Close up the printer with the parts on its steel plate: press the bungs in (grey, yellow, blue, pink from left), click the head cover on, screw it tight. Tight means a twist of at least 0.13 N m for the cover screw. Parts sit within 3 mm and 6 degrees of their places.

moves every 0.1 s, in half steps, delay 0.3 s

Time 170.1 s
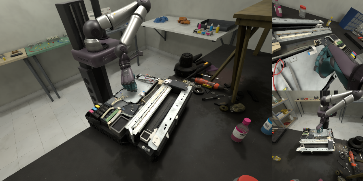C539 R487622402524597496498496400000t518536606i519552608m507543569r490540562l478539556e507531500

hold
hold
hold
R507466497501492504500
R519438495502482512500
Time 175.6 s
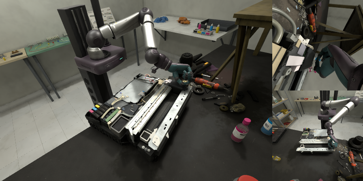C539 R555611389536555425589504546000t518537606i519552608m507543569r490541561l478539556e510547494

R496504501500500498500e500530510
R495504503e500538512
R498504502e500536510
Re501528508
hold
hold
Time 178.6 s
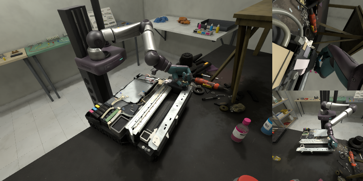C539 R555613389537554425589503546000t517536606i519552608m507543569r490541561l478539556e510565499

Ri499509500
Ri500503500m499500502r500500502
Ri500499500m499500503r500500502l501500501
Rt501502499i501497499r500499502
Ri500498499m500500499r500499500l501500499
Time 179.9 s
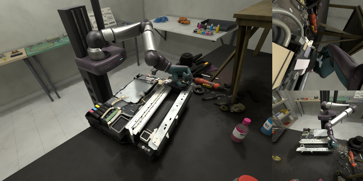C539 R555613389537554425589503546003t518535605i518562607m506543570r490541562l479539557e510565499

R493466503m500501502r500500502l500500502
R494474501
Rr500499501
R496494501
hold
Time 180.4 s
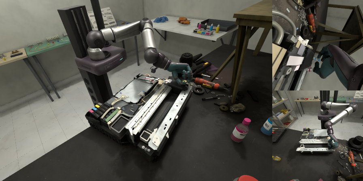C539 R555609389537554425589503546005t518533606i518562608m506543574r490541565l478539559e510562500

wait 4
Rt500499501i500501501
Rt500492509i498510511
Rt501477517i497526517
Rt499465516i497536514
Rt498468509i500530505
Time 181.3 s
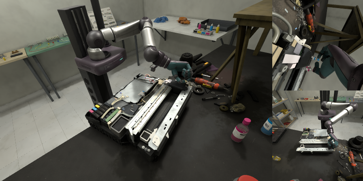C539 R554608390537554425589503546006t518532607i518562609m506543574r490540566l478539560e509561500

Rt498479501i501516499
Rt498489498i501507498
Rt499494498
hold
hold
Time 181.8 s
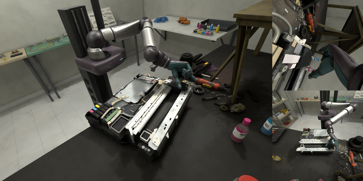C539 R554608390537554425589503546066t516491624i516602625m506543574r490540566l478539560e509561500

R518482517515492506500t500515502i500489501
R537464534532482515500t500517502i500488501
R557448549545474523500t500516501i500488500
R566444556552470528500t500510500i500490500e506400444
R575456566552468534500t500502500i500497500l501500499e507422440
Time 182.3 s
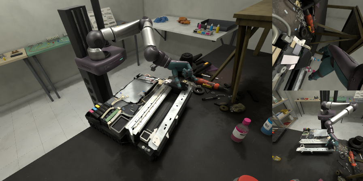C539 R556607391537557427588503547060t515495624i515597626m506543574r490540566l478539560e509560500

R586470574549466538500t500504500i500495500m500500498r500500498l501500498e509444439
R597494583545464539500t500502500i499500500m500501500r500500501l501500500e515476438
R606514589538462540500t500504500i500497500m500500499r500500499l500500499e520500436
R610536589533462539500t500501500i500499500m500500501r500500501l500500501e525522431
R608556587527464538500t500501500i500496500m500500499l500500499e527542425
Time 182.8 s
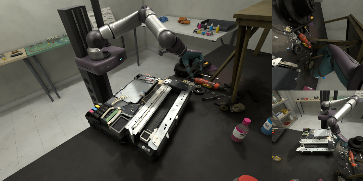C539 R570601404535584458576501565042t515508625i516586626m506543573r490540565l479539559e511544491

R597582571522472532500t500498500i500501500m500500501l500500501e527560425
R579606554515480522500t500502500i500497500m500500499r500500499l500500499e524570433
R558618533510488514500t500500499i500501500m500500501r500500501l500500501e518576444
R540614518e512570459
R523582508t500499500
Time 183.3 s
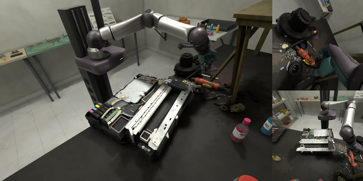C539 R591612422517597482558505582039t515509625i515584626m506544574r490540565l479539559e516550475

R510546503
hold
hold
hold
hold
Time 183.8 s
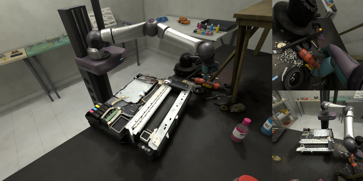C539 R597628424514598485555505583039t515509625i515584626m506544574r490540566l479539560e518559470

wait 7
R494514499500504498500
R492530497500506498500
R492542499
R494542499500504500500
R496540501
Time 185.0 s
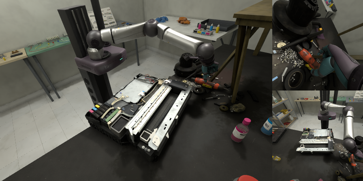C539 R597629424515598485556504583039t515509625i515584626m506544574r490540566l479539560e518559470

R496536499
R498526500
Re500516500
hold
hold
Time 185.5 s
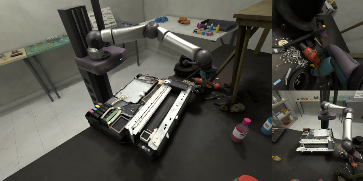C539 R596637424514598485558504581039t515509625i515584626m506544574r490540566l479539560e518562470

hold
hold
Rt500505500i500495500
Rt500511500i500489500
Rt500511500i500489500
Rt500506500i500502500
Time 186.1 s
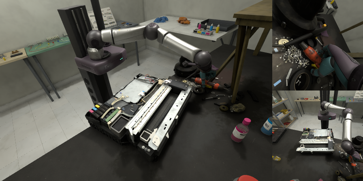C539 R596638424514598485558504581039t515509625i515584626m506544574r490540566l479539560e518564470

Rt500507499i501492499m500500499r500500499l500500499
Rt501516497i502482497m500500497r500500497l500500497
Rt502522495i503472494l501500497
Rm500500497r500500497
Rt502525495i502474494m500500497r500500497l501501498
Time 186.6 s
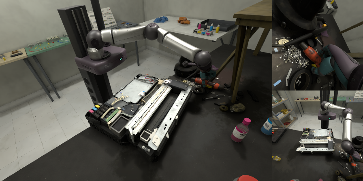C539 R596638424514598485558504581031t515516625i515581626m506544574r490540566l479539559e518564470

Rt502525494m500500497l500500498
Rm500500497r500500497l500500498
Rm500500497r500500497l500500498
hold
Rm500500497r500501497l500501498
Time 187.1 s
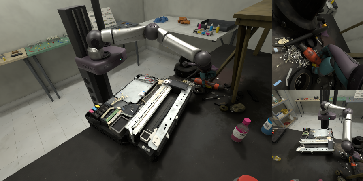C539 R596638424514598485558504581027t515518624i515575625m506544569r491540561l479540555e518564470

hold
hold
R496486499m500501498r499501499l500501498
R496470499
R492442497504506503500
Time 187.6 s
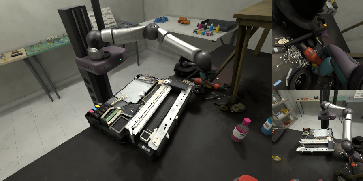C539 R596638424514598485558504581026t515518624i515575625m506544564r491541557l479541552e518564470

R487414494509512507500r500501499
R479388489516522515500e498442490
R470368483521530521500e496438483
R465358479529538525500e494434475
R461352476533542525500
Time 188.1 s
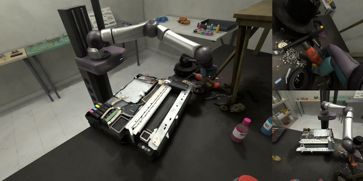C539 R595630424512598487560503580027t516518624i515575625m506545563r490542556l478542551e518560471

R458356471537546526500
R454364469539550524500
R453382463539554522500e485440463
R453402461540556518500
R452424458540558516500
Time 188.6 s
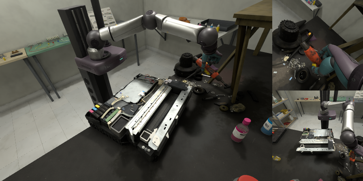C539 R587602420494599508580500559027t516518624i514575625m506545563r490542556l478542551e516544465

R452440458541560512500t500524494r500501500
R450450456541562508500
R450456456542562506500e486464488
R450458456540562502500e485462492
R450460458541560498500e484464496
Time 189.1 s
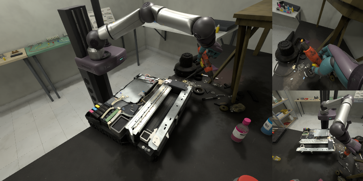C539 R580588414491594534596499528027t515518624i514575625m506545563r490542556l478542551e514536461

R448460458539560494500e482460499
R448460458540560492500e480458501
R445460459538560490500e479456505
R445460459539560486500e476454509
R445460461537560483500e474452512
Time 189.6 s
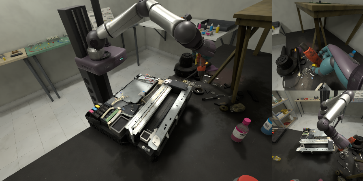C539 R571580407510581558599497487027t513518624i514575625m506545563r490543556l478542551e510528459

R445462463535560479500t504524494e472452514
R445466465534560477500e471454516
R446472466532558472500e474458514
R448484468531554466500e479468507
R452500473528550460500e486480496
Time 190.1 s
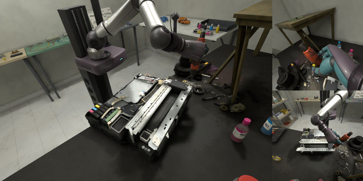C539 R562571399547560565583495445027t514518624i514575625m506545563r490543556l478542551e505517462

R455510475525544457500e494492487
R459516480520538459500e501500482
R468512483515528468500
R477508489509518479500
hold
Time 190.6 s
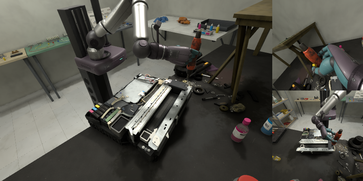C539 R555570393578532554559490420027t514518624i514575625m506545563r490543556l478542551e502513461

hold
hold
hold
hold
R496500499t503522495i503478495
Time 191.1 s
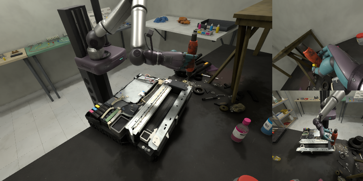C539 R553571391584523548552489415027t514518624i514575625m506545563r490543556l478542551e502514460

R496504499t503518497i503482497
R496508499t503515498i503485498
R496510497t502513498i502487498
R496510497t502512498i502488498
R494510497t502512498i501489498
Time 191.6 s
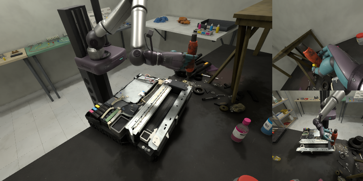C539 R553572391584523548552489415028t514517624i515576625m506545563r490543556l478542551e503514459

R494510497t502511499
R494510499i501490499
Rt502511499
hold
R496500499t503511499i502490499
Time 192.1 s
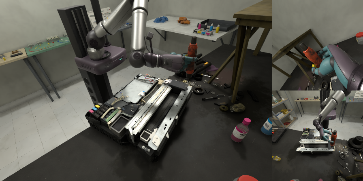C539 R553574391584523548552489415031t514515624i514577625m506545563r490543556l478542551e503515458

hold
hold
hold
Rt501510499
Rl500500501
hold
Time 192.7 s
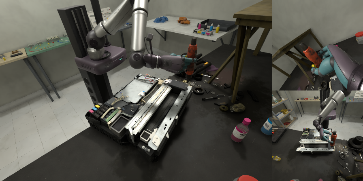C539 R553575391584523548552489415031t515515625i515578626m506545563r490543556l478542551e504516458

hold
R498488500498500502500t503517497i502484497m500500501r500500501
R498482498495502507500t504526495i503476495
R499480496489502523500t504528494i503474494
R499486494482504538500r499500499e488484555
R500490490474506551500m500500499
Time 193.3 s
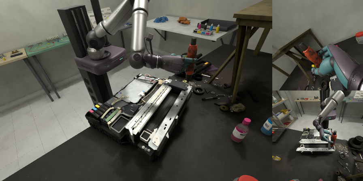C539 R553574391584523548552489415030t514516624i515577625m506545563r490543557l478542551e503515458

R500496488469506558500l500500499
R500502486468508562500
R500510484468506562500e502514569
R501518482468506564500e509528564
R501522482466506564500e515542559
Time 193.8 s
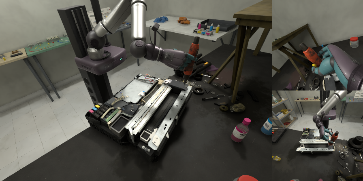C539 R553574390577548542552491415027t515518624i515575625m506545563r489543556l478542551e501513467

R501526482466504564500e520550554
R503526482466504564500e525560548
R503534482466504564500
R505546481466504564500
R505566481466502564500e538602530
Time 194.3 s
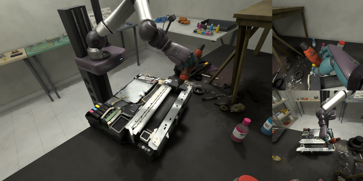C539 R553579386550582526552495415027t515518624i515575625m506545563r489543556l478542551e503518479

R505586481466502564500e541618524
R505596482469500558500e537626520
R502594484472500550500
R500566488481500534500
hold
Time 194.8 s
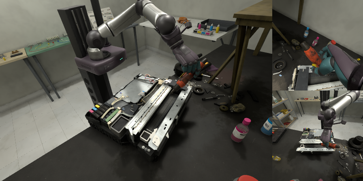C539 R553592381507600503552499415027t516518624i515575625m506545563r489543556l478542551e511539487

R496512497495500507500
Rt501526494i503476494
hold
R498498500
hold
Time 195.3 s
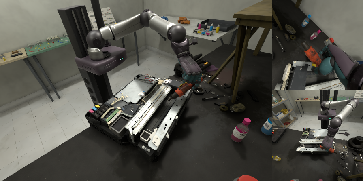C539 R552603379489599493552500415027t516518624i515575625m506545563r489543556l478542551e513549488

hold
hold
hold
hold
hold
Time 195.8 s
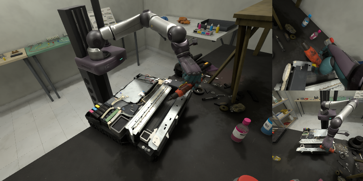C539 R552603379488599493552500415027t516518625i515575625m506545563r489543556l478542551e513549488

hold
hold
hold
hold
hold
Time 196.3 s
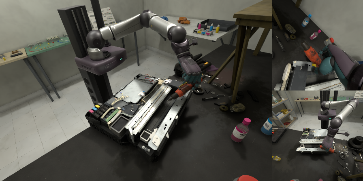C539 R552603379488599493552500415027t516518625i515575625m506545563r489543556l478542551e513549488

Rt500525494
hold
hold
hold
hold
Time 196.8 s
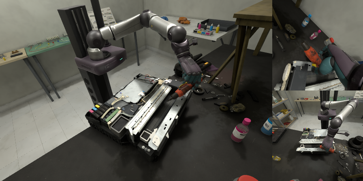C539 R552603379488599493552500415027t516518625i515575625m506545563r489543556l478542551e513549488

hold
hold
hold
hold
hold
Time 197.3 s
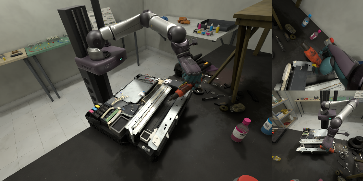C539 R552603379488599493552500415027t515518624i516575625m506545563r489543556l478542551e513549488

hold
hold
hold
hold
hold
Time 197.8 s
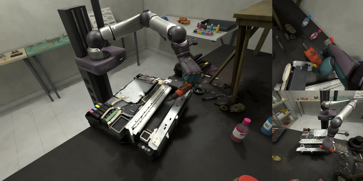C539 R552603379488599493552500415027t515518624i516575625m506545563r489543556l478542551e513549488

hold
hold
Rt502525494
hold
hold
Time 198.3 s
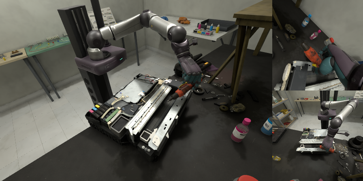C539 R552603379488599493552500415027t515518624i516575625m506545563r489543556l478542551e513549488

hold
hold
hold
hold
hold
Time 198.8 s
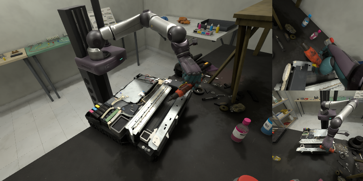C539 R552603379488599493552500415027t515518624i516575625m506545563r489543556l478542551e513549488

hold
hold
hold
hold
hold
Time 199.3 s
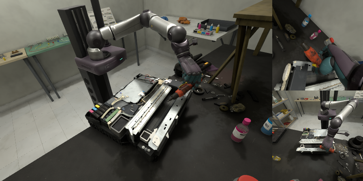C539 R552603379488599493552500415027t515518624i516575625m506545563r489543556l478542551e513549488

Rt503525494
hold
hold
hold
hold
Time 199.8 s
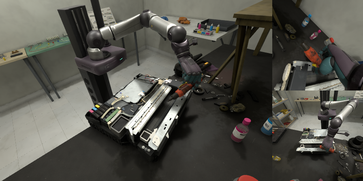C539 R552603379488599493552500415027t516518624i516575625m506545563r489543556l478542551e513549488

hold
hold
hold
hold
hold
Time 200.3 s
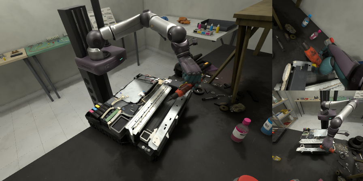C539 R552603379488599493552500415027t516518625i515575625m506545563r489543556l478542551e513549488

hold
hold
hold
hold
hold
